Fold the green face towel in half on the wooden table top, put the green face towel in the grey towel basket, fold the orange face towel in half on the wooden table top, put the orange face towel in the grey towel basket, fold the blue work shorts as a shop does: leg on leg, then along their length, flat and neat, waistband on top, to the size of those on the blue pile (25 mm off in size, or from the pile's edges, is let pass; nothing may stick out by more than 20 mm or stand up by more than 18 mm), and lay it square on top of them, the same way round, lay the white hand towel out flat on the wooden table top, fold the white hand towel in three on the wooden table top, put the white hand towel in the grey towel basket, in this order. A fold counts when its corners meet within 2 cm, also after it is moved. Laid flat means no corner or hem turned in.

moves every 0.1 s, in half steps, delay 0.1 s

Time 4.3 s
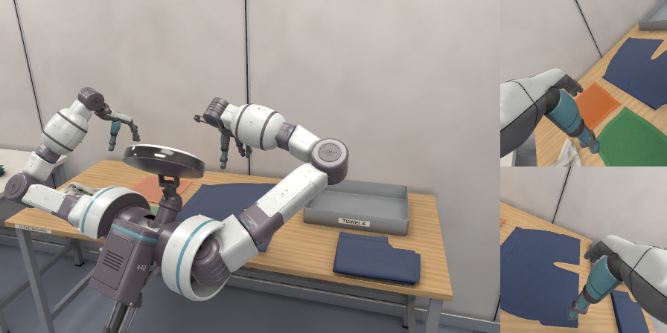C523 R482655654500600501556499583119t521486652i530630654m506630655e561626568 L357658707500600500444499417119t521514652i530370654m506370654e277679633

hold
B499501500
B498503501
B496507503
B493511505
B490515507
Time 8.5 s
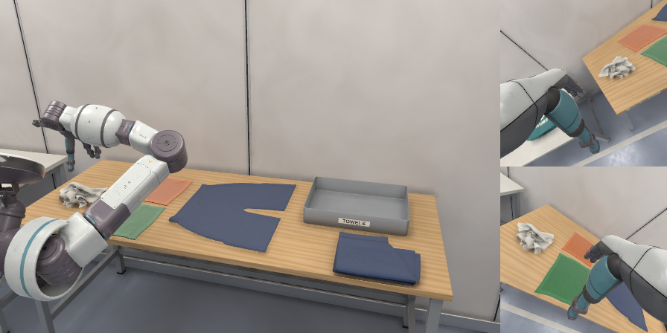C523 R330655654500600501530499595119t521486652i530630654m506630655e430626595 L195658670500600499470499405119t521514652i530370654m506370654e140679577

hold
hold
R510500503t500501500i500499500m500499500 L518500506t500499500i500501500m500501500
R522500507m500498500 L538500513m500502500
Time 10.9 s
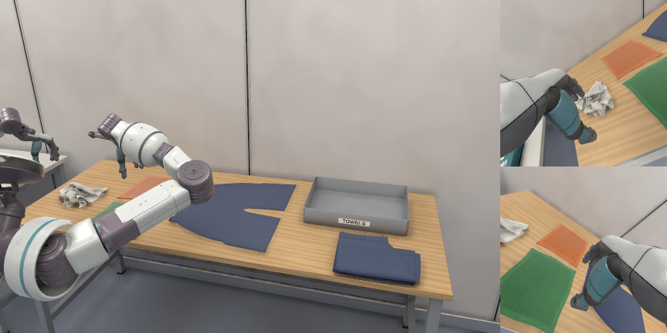C523 R372675675500600500529500596088t521504653i530613655m506613654e453647580 L273675696500600500471499404086t521495653i530388655m506389654e165659624

R523534527t500500499i500499500m500499500 L568530525i500504500
R522534528t500501500i500498500m500495500 L567530524t500496500i500504500m500504500e544502545
R520532527t500501500i500497500m500495500 L565532523t500497500i500504500m500503500
R517534527t500505500m500495500 L562534523501498498500t500496500i500504500m500504500
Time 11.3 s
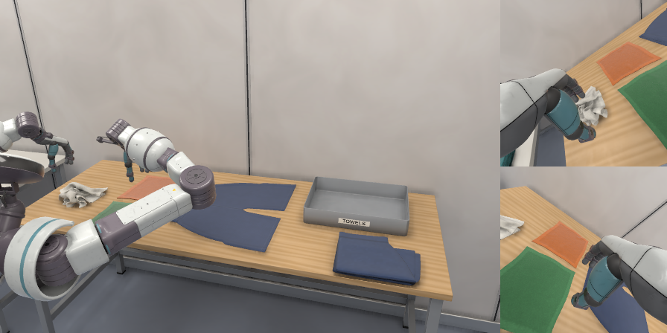C523 R376682681500600500528500596081t521508653i530609655m506609654e455652581 L287682701499600500471499404077t521491653i530392655m506394654e174658633

R516538529t500504500i500495500m500495500e503516502 L562534523t500496500i500504500m500504500
R514540528t500504500i500495500m500495500 L562538523t500496500i500504500m500505500
R514544528t500504500i500495500m500495500 L561544522t500496500i500504500e546508536
R514550528t500504500i500495500m500495500e499526509 L561550522t500496500i500505500m500504500e546518536
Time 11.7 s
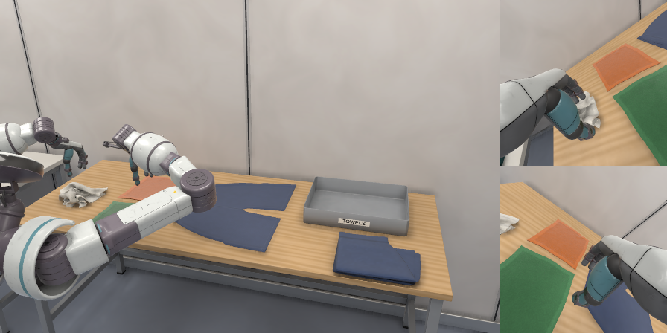C523 R380690686500600500528500596069t522513653i530603655m506603654e455656582 L300689706500600500472500404068t521487653i529397655m506399654e184657641

R515554531t500504500i500495500m500495500e500524507 L560552524t500496500i500505500m500504500
R515552531t500504500i500495500m500495500e501524506 L558554522t500496500i500505500m500505500
R514560528t500504500i500495500m500495500e499528509 L555558520t500496500i500505500m500504500
R513560529t500504500i500495500m500495500e500530507 L555562520t500496500i500505500m500505500
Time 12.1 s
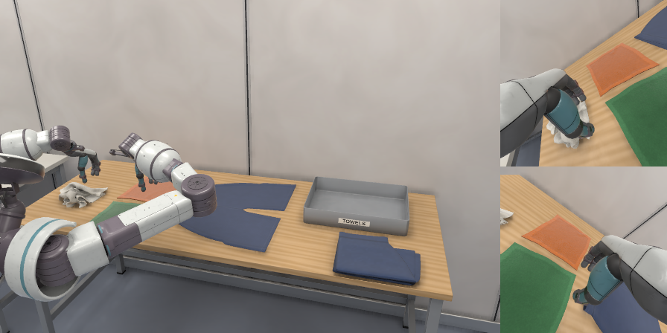C523 R383701693500600500528500596059t522518653i530597655m506597655e455661583 L312701711500600500472500404058t522482653i529403655m506404654e194661649

R510562530t500504500i500496500m500495500e499530509 L553562522t500496500i500505500m500504500
R510564530t500504500i500495500m500495500e497532510 L552566521t500496500i500505500m500505500
R508560526t500504500e493526512 L547560520t500496500
R508550523t500504500i500497500m500497500 L540552517t500496500i500503500m500503500
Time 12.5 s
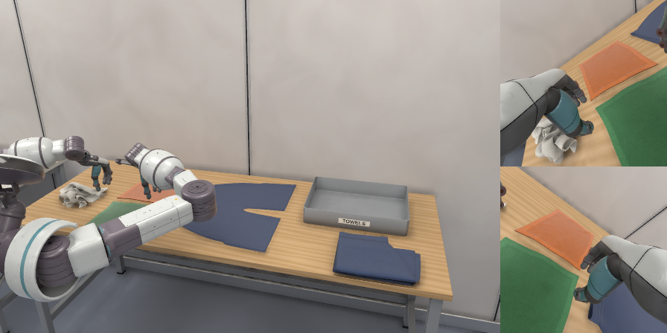C523 R385714699500600500528500596048t522522653i530591655m506591654e454667586 L323714715499600500472500404048t522478653i529409655m506409654e203665655

R505538516t500504500 L531538512t500499500m499500500
R505530511t500504499i500496499m500498499 L520530507t500494499i500505499m500502499
R502514507t500501500i500499500m499500500 L509512504t500499500i501500500m500501500
Rt500501500i500499500m500499500 Lt500498500i500501500
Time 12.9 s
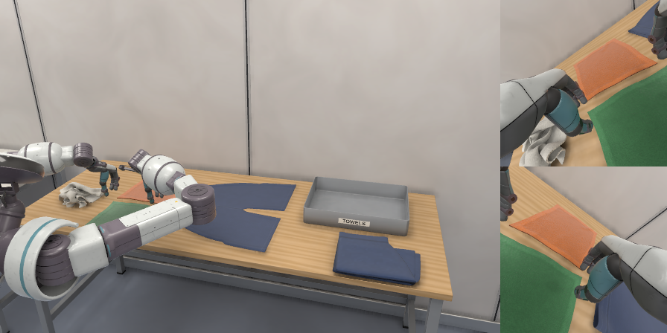C523 R386722702500600500528500596041t522527653i530587654m506588654e453672587 L329721718500600500472500404041t522473653i529413654m506411654e210668658

Ri500502500m500501500 Li500498500
L500500500i500499500
hold
hold
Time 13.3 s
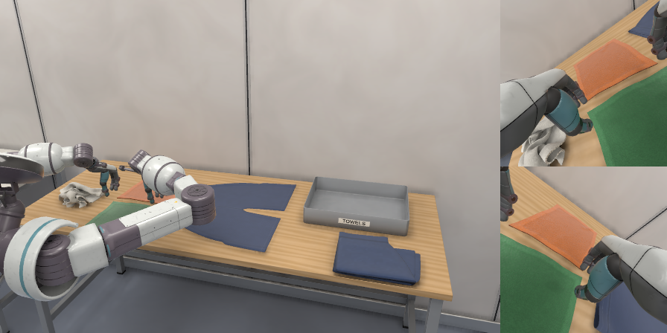C523 R386722702500600500528500596042t522527653i530589654m506589654e453672587 L329722718500600500472500404041t522473653i530412655m506412654e210668658

hold
L500500500
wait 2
R502512501 L500512500
R502524501 L500524500
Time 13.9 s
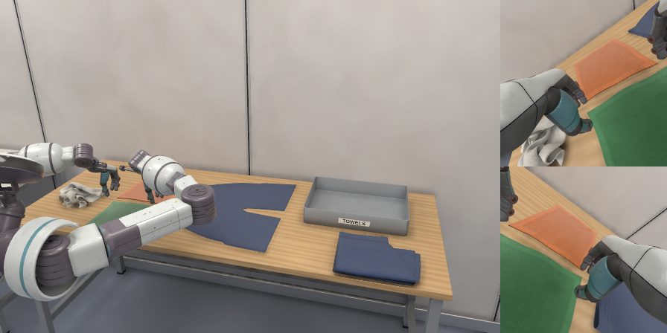C523 R386722703500600500528500596042t522527653i530589654m506589654e453672587 L329722718500600500472500404041t522473653i530411655m506412654e210668658

R503538500 L500538500e499524502
R503546500 L502546501
R503548500e500516500 L500548500
R503540500 L500540500
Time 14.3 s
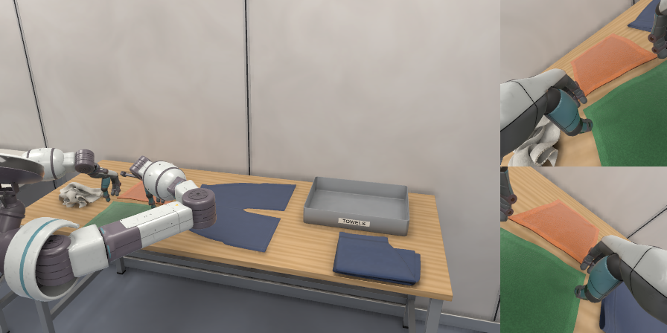C523 R387730703500600500528500596042t522527653i530589654m506589654e454676587 L329730718500600500472500404041t522473653i530411655m506412654e210672658

R503530500 L498530499
R501524498 L500522500
hold
L500504500
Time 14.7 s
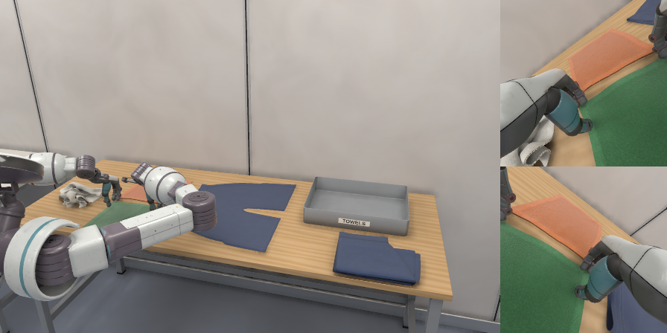C523 R387735703500600500528500596042t522527653i530589654m506589654e454678587 L329735718500600500472500404041t522473653i530411655m506412654e210674658

R500500500m500500501 L500500500
hold
hold
R500504500 L501504498
R500506500t499500500i500500501 L501506498
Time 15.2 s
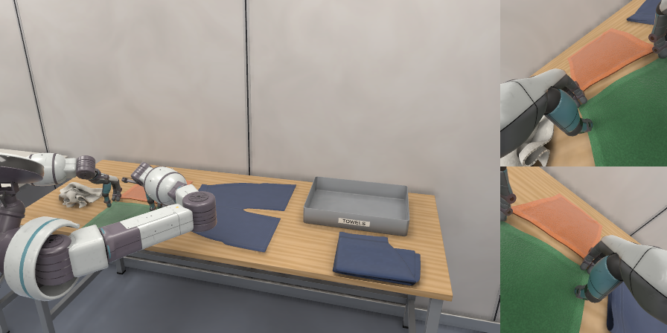C523 R387736703500600500528500596042t522527653i530589654m506589655e454678587 L329736718500600500472500404041t522473653i530411655m506412654e210674658

R500510500 L501508498
R500510500 L503506500
R500510500i501500500
Rm499500500
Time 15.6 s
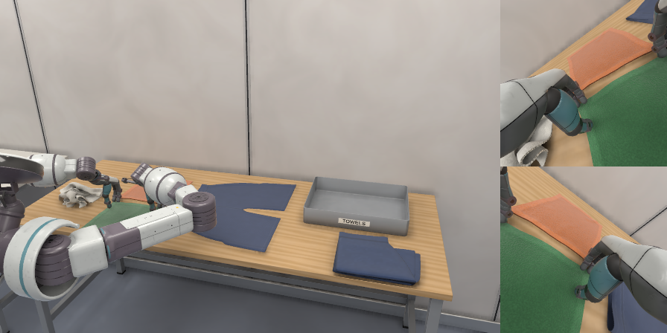C523 R387736703500600501528499596041t521527653i529588655m506589655e454679587 L329737717500600500472500404041t522473653i530411655m506412654e210675659

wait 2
R500508500 L500504500
R500506500 L500506500
hold
Ri500501500
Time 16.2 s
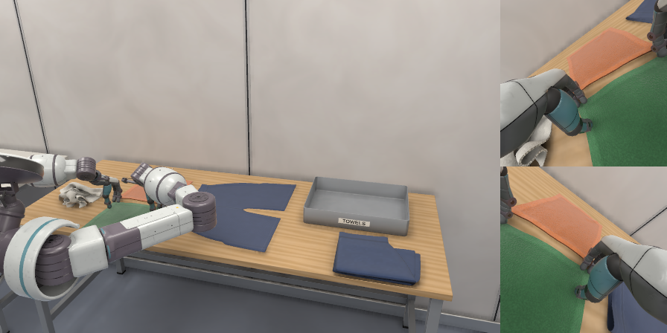C523 R387736703500600501528499596041t521527653i530588655m505588654e454679587 L329738717500600500472500404041t522473653i530411655m506412654e210675659

Rm501500500 L500504503
hold
Rt500502500i500498500m500498500 L500504500t500498500i500502500m500502500
R501506498t500503500m500499500 Lt500496500m500501500
R500506497t501510498i500493499m500497499 L500504497t501490498i500507499m500503499
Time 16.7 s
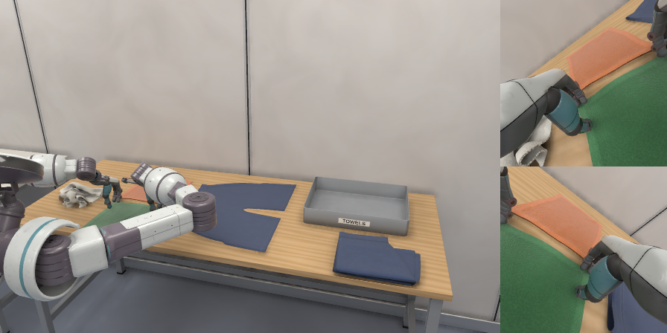C523 R387736703500600501528499596041t521527653i530588655m506588654e454679587 L329738717500600500472500404040t522472653i530412655m506412654e210675659

R501506496t502520495i500487497m500494498 L498504496t501480495i500512497m500506498
R499506494t503528492i500482495m500490497 L498504496t502473492i500518495m500510497e494508498
Rt502526492i500483495m500490497 L500502497t502476493i500516496m500509498
R498502496t501518494i499488496m500492498 L500500497t502483495i500512497m500508499
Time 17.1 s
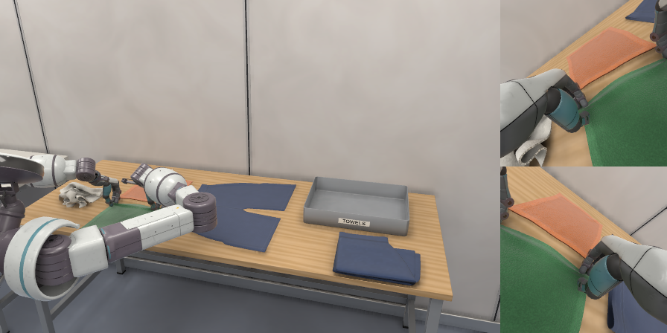C523 R387737702500600500528500596007t524550648i530573651m506580652e454679586 L329738717500600500472500404006t523450648i530427651m506420652e210675658

R498500496t500511497i499491498m500495500 L499498494t501490497m500505499
R498500493t500509497m500496500 Lt501492498m500504500
Ri500490498 L498500496t500494498i499508498m500503500
R498502496t500508498m500497500 L498500496t500496500i499507499m500502501
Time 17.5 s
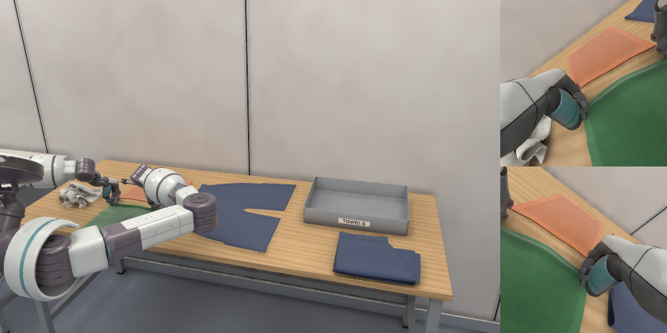C523 R387736701500600500528500596001t523552648i529573652m506574651e454679586 L329738716500600501472500404000t523446648i530427652m506427651e209675658

R498502496t500506499i500491498 Lt500497500
R499502494t500508497i500490497m500497500 L500500497t500495499i500508498m500502500e500486500
R499502494t500509497i500489497m500496500 L498500496m500502500
Rt501512496i500487496m500495499e501494498 L499502494t501493498i500509497m500503500
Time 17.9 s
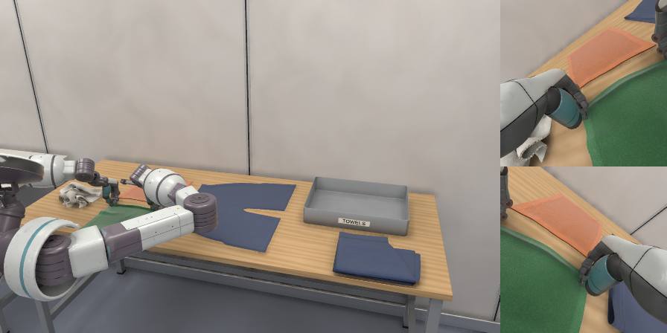C523 R386736700500600501528499596001t523552649i529573653m506572652e455679585 L328738715500600501472500404000t523447649i529428653m506428652e209674658

R498502496t501515494i500485495m501495498 L498502496t501491497i500511497m500503500
R498502496t501519493i500483494m501494498 L498502496t501487495i500513496m500504499
R499504494t502521491i500481493m501493498 L498500496t502481492i499517494m500505498
Rt501522491 L499500494t502480491i499518493m500505498
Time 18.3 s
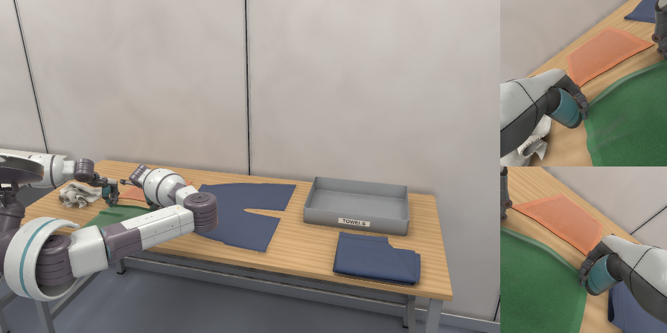C523 R386736699500600501528499596000t524552650i530572654m506570652e455679585 L328738714500600501472501404000t523447650i530429654m506432652e209673658

R499504494t501523490i499480492m500493497 Lt502479490i499519492m500505498
Ri499479492 L500502497t503478490i500520492m500505498
R500504497t501524490m500494498
Li500521492m501505498
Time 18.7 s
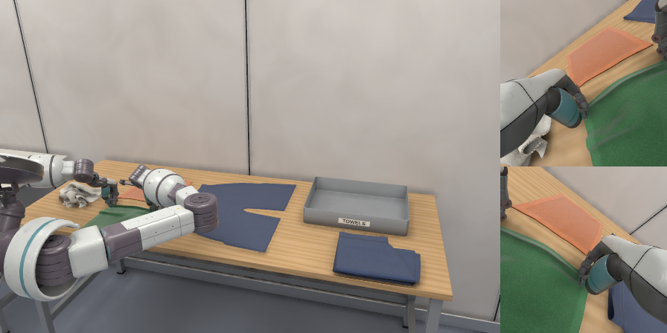C523 R386736698500600501528499596000t524552650i531572654m506567651e455679585 L328738713500600501472500404000t523446650i529429654m506434651e208673658

Rt501524489i498478491m500494498 L500502500t503477490
Rt501525489i497477491 Lm501505498
Lt502476489i499521491
Rm501495498 Li499522491m500506498
Ri499476490m501494498
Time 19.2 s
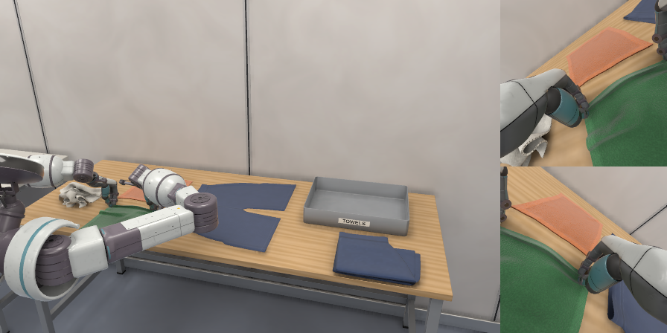C523 R386736698500600501528499596000t524553651i531572655m506565651e455679585 L328738713500600501472501404000t523446650i530429654m506434652e208673658

Rt502526488
Ri499475490 Lt503475489
Lm500506497
Li500522490
Rm500494497 Lt503475488i500523490
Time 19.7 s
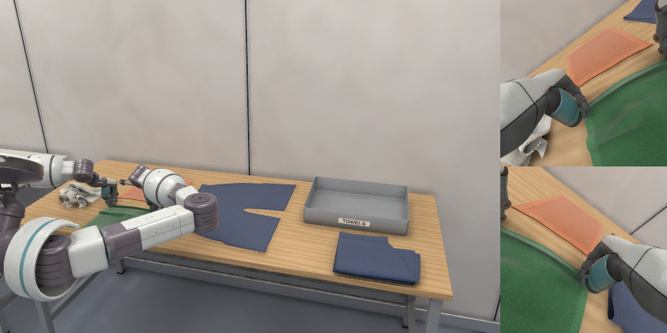C523 R386736698500600501528499596000t522553651i527572655m506564652e455679585 L328738713500600501472501404000t523446651i529429655m506435652e208673658

Lm501506497
Lt502474488
Rt503527488i503475490
R503504500
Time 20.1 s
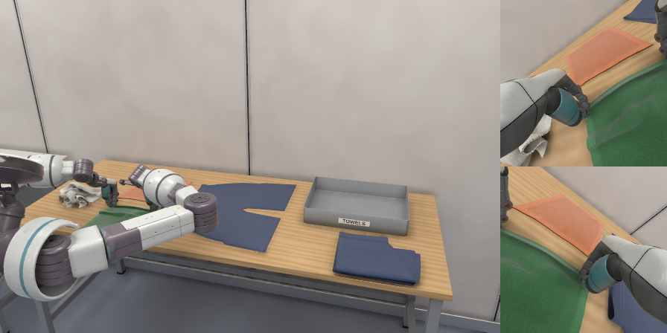C523 R386736698500600501528499596000t522552651i526572655m505563652e455679585 L328738713500600501472501404000t525446651i532429655m506437651e208673658

R503498500 L502496501m500505498
R500488500t501527487m501494497 L500486503
R499474502 L500472503
R502460501 L500460500i496524490
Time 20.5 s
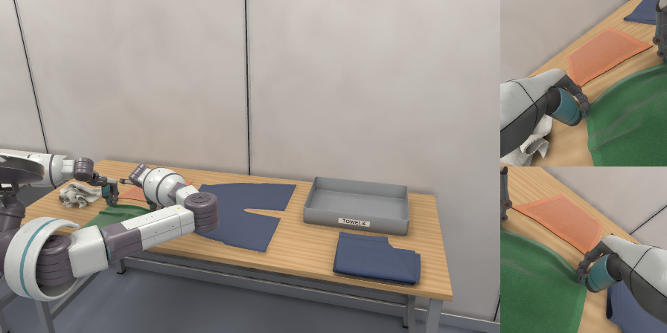C523 R386734698500600500528500596000t525554651i535570655m506563652e456678584 L328736713500600500472500404000t525446651i532429655m506438651e208672658

R503456500e501476498 L500456497
R501458496e502476497 L500456497
R499458492e500476497 L498460493
R498458486 L495458489i505525490e494484495
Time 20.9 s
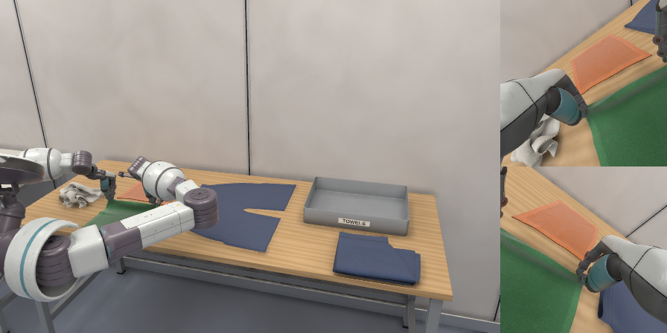C523 R386726697500600500528500596000t525554651i535570655m506563652e456674584 L328727713500600500472500404000t523444651i524429655m506438651e208669657

R497458480 L493458482t502477489m501504498e488486493
R493466475 L491466479e489490495
R492466477 L492466477i492520491
R492472474 L493472475i492512494
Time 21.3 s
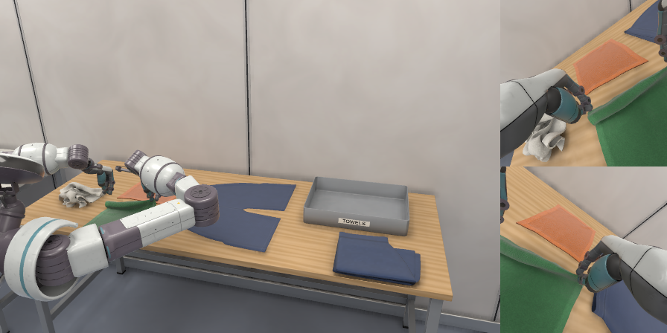C523 R385717693500600501528499596000t525554651i535570655m506563652e457670582 L326719709500600501472501404000t523435647i537440652m506440650e206665656

R492474470 L491476471i494513494m500504499
R492478467 L490478466t505485492i498517492
R492482467e509486484 L490482466
R491486469e508488486 L491484469i494514493
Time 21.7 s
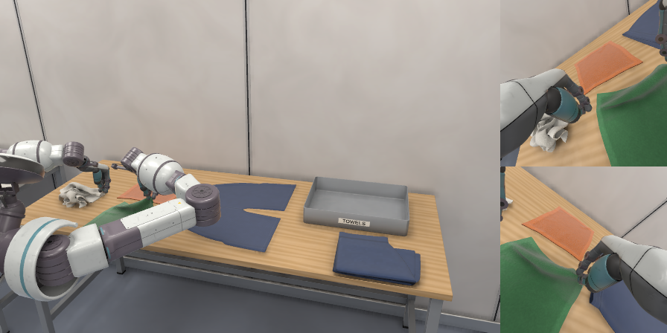C523 R384713688500600501528499596000t525554651i535570655m506563652e458668579 L325714704500600501472501404000t521434647i535439653m506439651e203662654

R492490474e505492489 L492492474t503487494i493509496
R495494486 Lt501494497i495505498m500502500
Lt501501500i498504499m500500501
Lt500507502i499501500m500498502
